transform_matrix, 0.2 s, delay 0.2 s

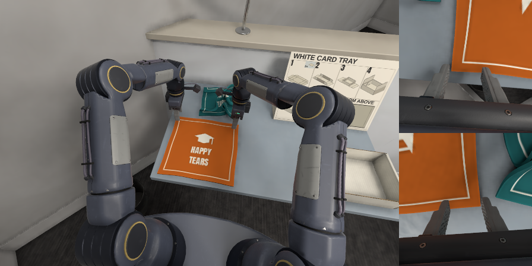R 593 -47 48, -7 0 -100, 100 -5 -7, 46. L 594 213 49, -7 -1 -100, -99 -7 7, 47. Base. Camera 46 14 694, 58 11 -81, 18 -98 0
right matrix: 0.047 0.996 -0.071 0.593 0.999 -0.048 0.001 -0.047 -0.003 -0.071 -0.997 0.048; gripper: 0.046
left matrix: 0.070 -0.995 -0.072 0.594 -0.998 -0.070 -0.007 0.213 0.002 0.073 -0.997 0.049; gripper: 0.047
base: 0.000 0.000 0.000

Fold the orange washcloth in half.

right matrix: -0.005 0.997 -0.072 0.599 1.000 0.005 0.004 -0.046 0.004 -0.072 -0.997 0.044
left matrix: 0.012 -0.997 -0.073 0.600 -1.000 -0.012 -0.004 0.214 0.003 0.073 -0.997 0.044
